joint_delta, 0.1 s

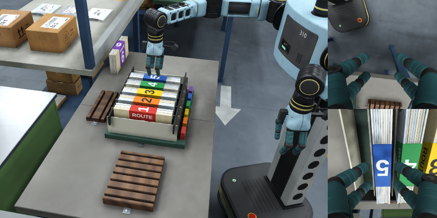R joints 89 26 -86 59 87 -93 -35, 603 -189 148, 0 0 -100, 38 92 0, 40, tips 19 -28 131, 19 28 131, -19 28 131, -19 -27 131. L joints 76 100 -66 138 -81 95 114, 309 343 181, 0 0 -100, 25 97 0, 43, tips 19 30 131, 19 -30 131, -19 -29 131, -19 30 132. Torso joints 732. Base. Camera 814 888 811, -18 -76 -62, -98 21 2

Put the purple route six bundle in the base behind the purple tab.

R499494499487500501493500t500500500i500500500m500500500r500499501 L499493500495498502502501t500500500i500499500m500500500r500500500 B506498500
